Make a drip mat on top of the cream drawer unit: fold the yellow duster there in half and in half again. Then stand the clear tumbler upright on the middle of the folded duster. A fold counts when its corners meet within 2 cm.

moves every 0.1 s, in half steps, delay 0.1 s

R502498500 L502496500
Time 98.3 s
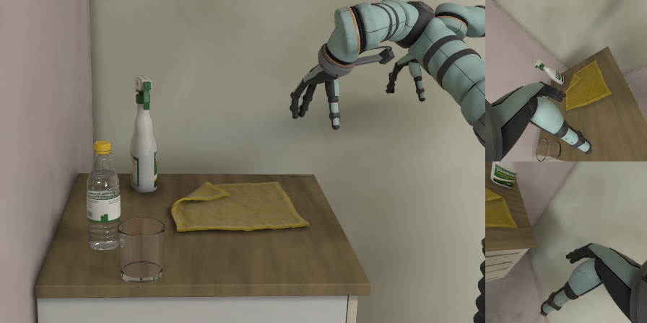C518 R601597690500600500441500581081t513490603i518589604m503590605e684556701 L539588588500600500559500419081t513510603i518411604m503411605e588549628

L502496498
R504496498 L500496492496498502500
R504496498 L495494484490496503500
L491492474484492505500
L486488467476490507500
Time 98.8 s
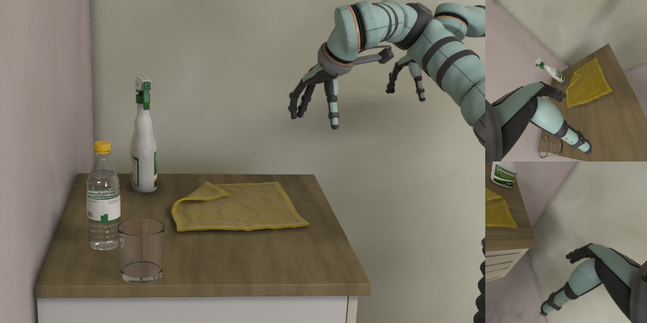C518 R601597690500600500441500581081t513490603i518589604m503590605e684556701 L538587586499600495561497421081t513510603i518411604m503411605e586552628

L482482459468488508500
L479476453462486508500
L477468449455484512500e472560504
L477458449447482515500e474570505
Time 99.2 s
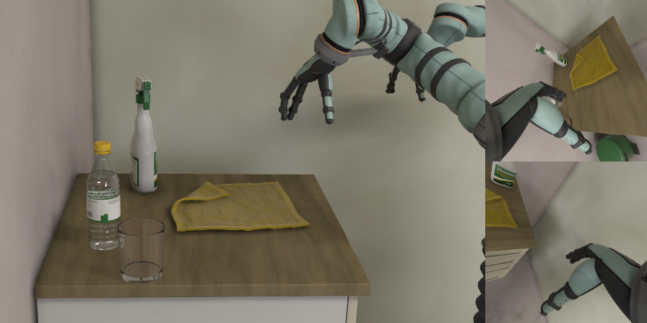C518 R601597690500600500441500581081t513490603i518589604m503590605e684556701 L533584577495596474568484428081t513510603i518411604m503411605e582559629

L478446455441482517500
L476434465433482518500
L477426483425484520500
L476420507419488522500
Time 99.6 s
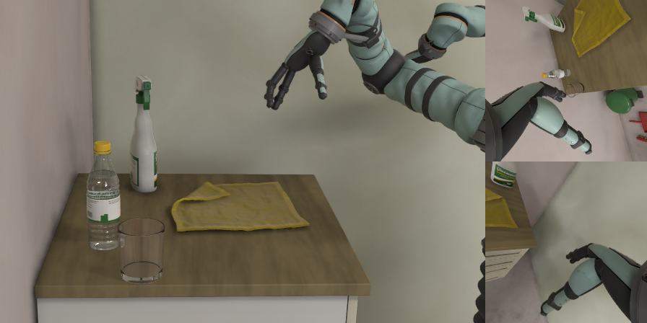C518 R601597690500600500441500581081t513490603i518589604m503590605e684556701 L527572566490574434579466450081t513510603i518411604m503411605e575575629

L474418535411490525500
L474428572405496525500
L472448612399504525500
L472478650395512526500
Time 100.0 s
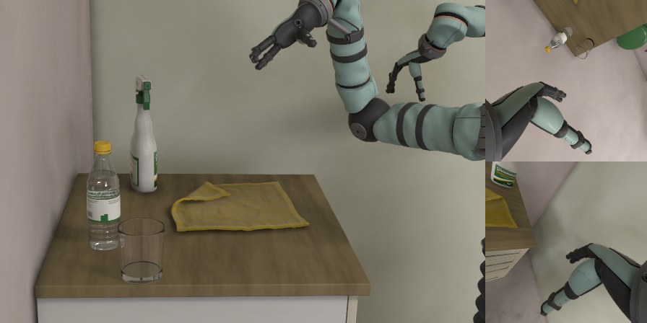C518 R601597690500600500441500581081t513490603i518589604m503590605e684556701 L521554573487516402590459482081t513510603i518411604m503411605e571600624

L474506656387514520500e493632412
L477514625369504515500e477616373
L480524607353492516500e469596341
L482560619339490517500e472572321
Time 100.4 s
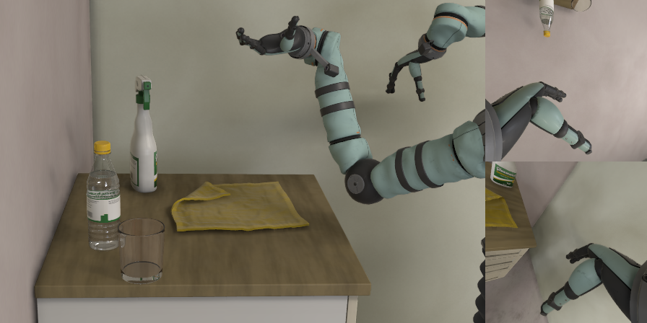C518 R601597691500600500441500581081t513490603i518589604m503590605e684556701 L515550605485433427595471508081t513510603i518411604m503411605e568627605

L501582630327478523500e472534309
L527572625326462545500e460480320
L540582618331456563500e455436340
L543604630341468567500e458418390
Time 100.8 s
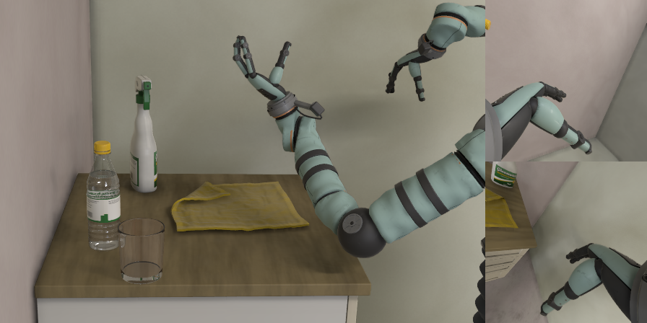C518 R601597690500600500441500581081t513490603i518589604m503590605e684556701 L517566640512417555588535533081t513510603i518411604m503410605e558631559

L544598648369492553500e462424466
L542584648392504536500e463434522
L535578630401504529500e466438540
L523580599405500529500
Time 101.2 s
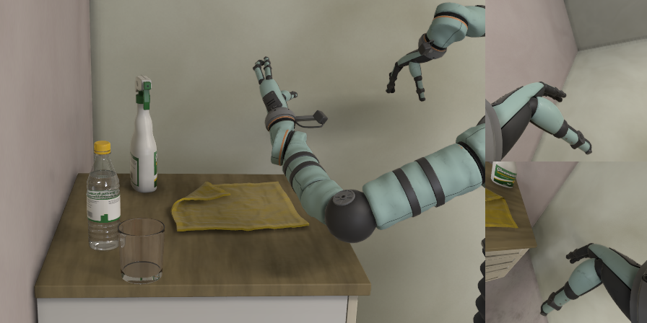C518 R601597690500600500441500581081t513490603i518589604m503590605e684556701 L526588669524492597567574490081t513510603i518411604m503410605e553620557

L508578566409496529500e474436537
L490572535412490531500e476430535
L472560508416484533500e480430535
L457546484420478532500e486436531
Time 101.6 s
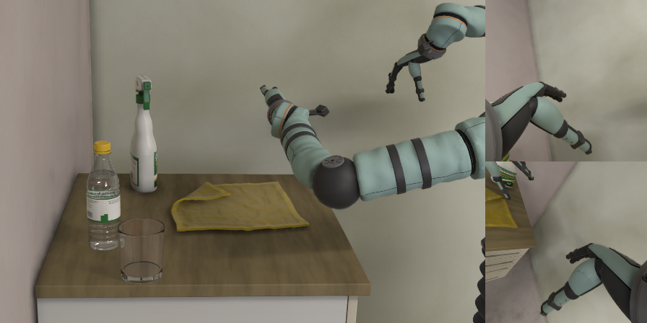C518 R601597690500600500441500581081t513490603i518589604m503590605e684556701 L527610685515559579552563443081t513510603i518411604m503410605e548608565

L448532467426474534500e490440529
L447522453430476532500e491438527
L468518458443488519500e493432522
L494520470462502502500e497438514
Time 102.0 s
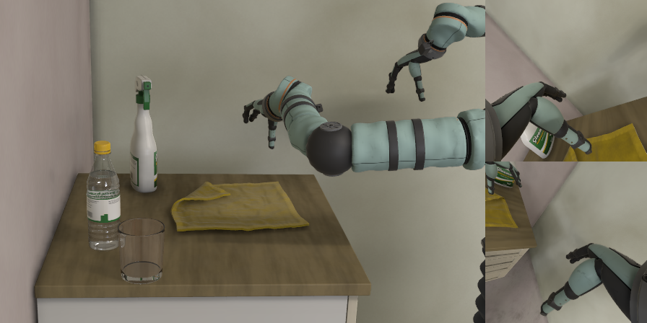C518 R601597690500600500441500581081t513490603i518589604m503590605e684556701 L514621677485592535551538423081t513510603i518411604m503410605e545595570

L505520474476506493500e499446510
L500516470481504489500e500452506
L494512466483500489500e502456504
L490508466487498491500e504460500
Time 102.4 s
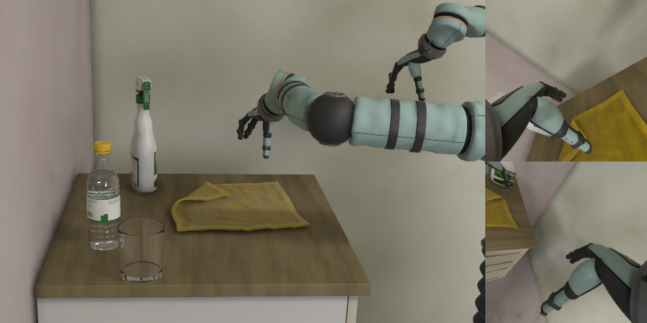C518 R601597690500600500441500581081t513490603i518589604m503590605e684556701 L513627669489599513550517415081t513510603i518411604m503410605e545579571

L488504467492496492500e504468496
L488502467494496492500e504474494
L490500470494496492500e502480500
L491496474494496494500e502482500
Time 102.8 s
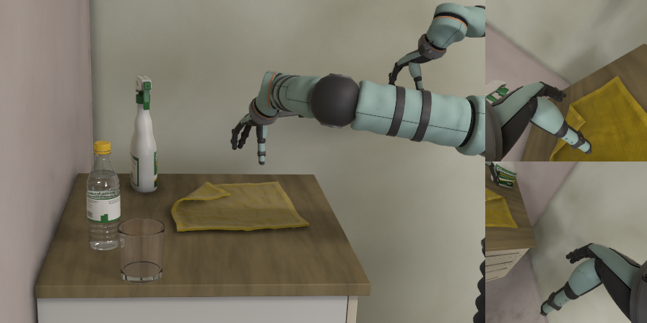C518 R601597690500600500441500581081t513490603i518589604m503590605e684556701 L510628662494600507553509416081t513510603i518411604m503410605e545574569

L493498478496496496500e500490500
Re498502500 L495498484498496498500e502492500
L499496490e502492504
Le500498504
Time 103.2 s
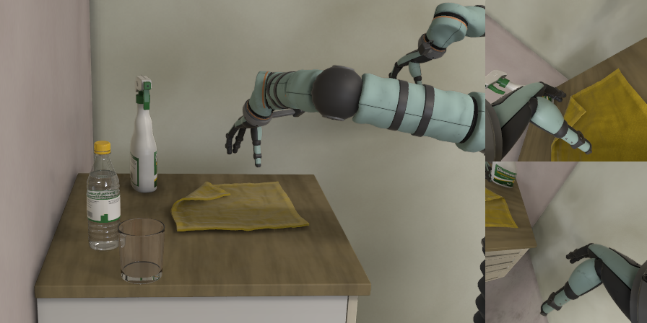C518 R601597690500600500441500581081t513490603i518589604m503590605e684556701 L507629657498600504556504417081t513510603i518411604m503410605e546571568

L502496500
hold
hold
hold
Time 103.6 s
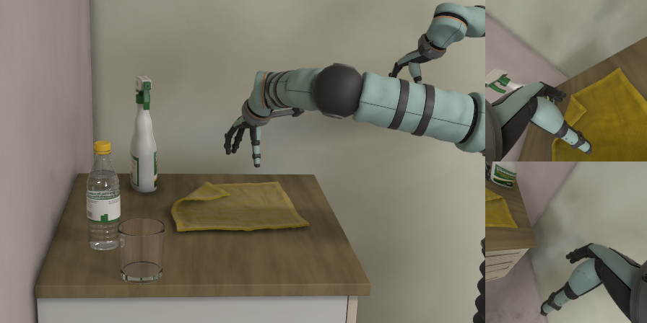C518 R601597690500600500441500581081t513490603i518589604m503590605e684556701 L507628657497600503556504417081t513510603i518411604m503410605e546570568

hold
L504496500
L506494500
L508492500
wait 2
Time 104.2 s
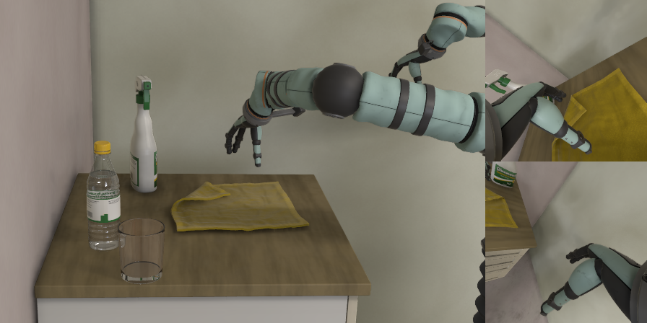C518 R601597690500600500441500581081t513490603i518589604m503590605e684556701 L508628657497600503556504417081t513510603i518411604m503410605e546570568

L487512511t500499500i500501500m500501500
L471526522t500494501i500506501m500507500
L465532528t500488501i500511501m500512500
L466532530t500485501i500514501m500512500
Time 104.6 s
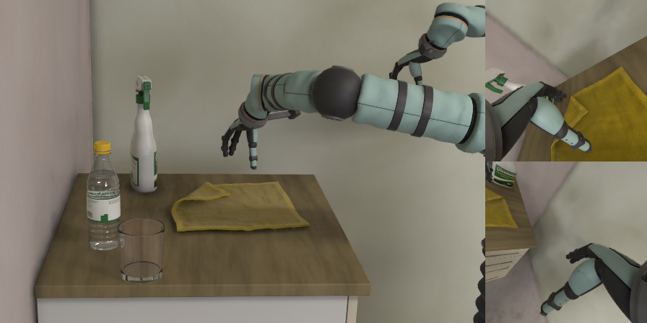C518 R601597690500600500441500581081t513490603i518589604m503590605e684556701 L503632660498600503556504417079t513507604i518415605m503415605e546574574

L467530528t500487500i500512500m500512500
L473526521t500489500i500511500m500512500
L487514513t500494500i500510500m500512500
L498500504t500491500i500504500m500502500
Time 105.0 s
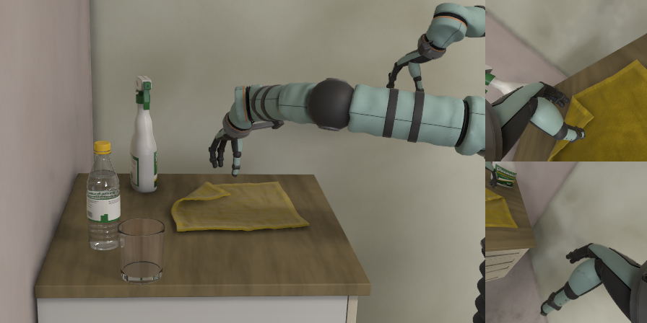C518 R601597690500600500441500581081t513490603i518589604m503590605e684556701 L496639666498600503556504417047t513491605i518431606m504431605e546581582

Lt500499500m500501500
Lt500499500i500502500m500501500
L504500500t501489498i500510498m500507499
L502518500t500499500i500501500m500501500
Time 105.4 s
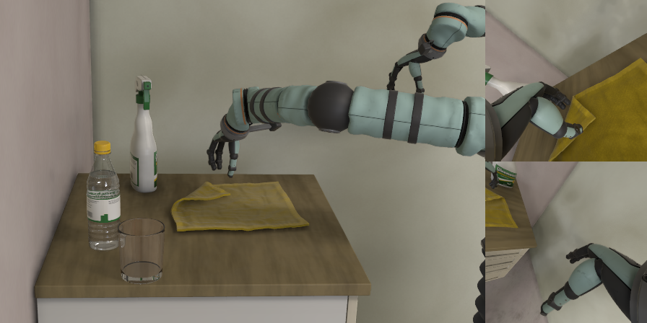C518 R601597690500600500441500581081t513490603i518589604m503590605e684556701 L496639666498600503556504417041t513487605i518434606m504433605e546581582

L498536500t500488498i500507499m500504499
L498544500t499503500i500497500m500499500
L500546498500498500500i500497500
L502538498t500506501
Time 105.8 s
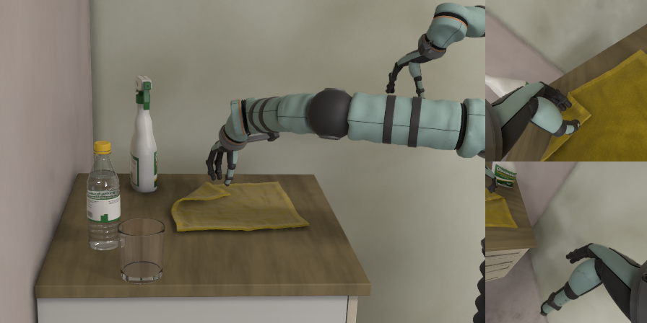C518 R601597690500600500441500581081t513490603i518589604m503590605e684556701 L495647666498600503556504417027t513479604i518441605m504437605e546585584

L502526500
L504514500
hold
hold
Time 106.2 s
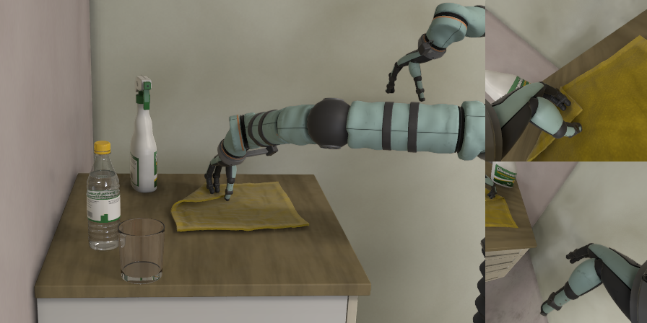C518 R601597690500600500441500581081t513490603i518589604m503590605e684556701 L495654666498600503557504418036t513485604i518437605m504436605e547589586

L504498498
L502502500m500501501
L502502500
hold
